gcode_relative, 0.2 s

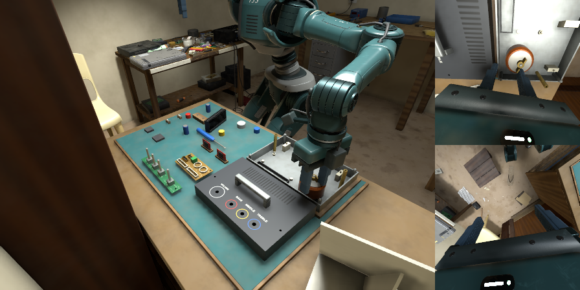R 357 -215 307, 0 0 -100, 0 100 0, 110. L 219 709 67, 1 0 -100, -97 -23 -1, 41. Base. Camera 502 1058 477, -16 -80 -58, -97 24 -6

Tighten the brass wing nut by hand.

T2 G91 G1 X11.4 Y-1.3 Z-0.1 A0.0 B0.0 C0.0 S40.7
